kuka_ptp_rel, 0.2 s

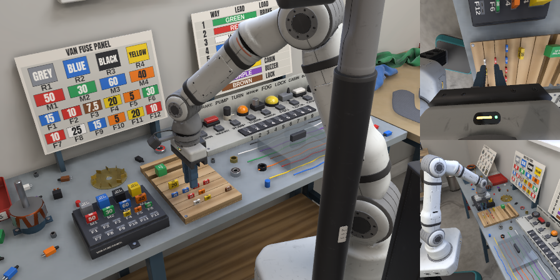R joints -47 16 118 1 47 117, 357 325 90, -1 0 -100, 94 34 -1, 18. Torso joints 447. Camera -521 417 725, 85 -14 -50, -20 -98 -5

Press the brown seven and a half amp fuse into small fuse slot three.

PTP_REL {A1 5.11, A2 -2.05, A3 4.48, A4 -0.04, A5 -2.42, A6 -5.09}
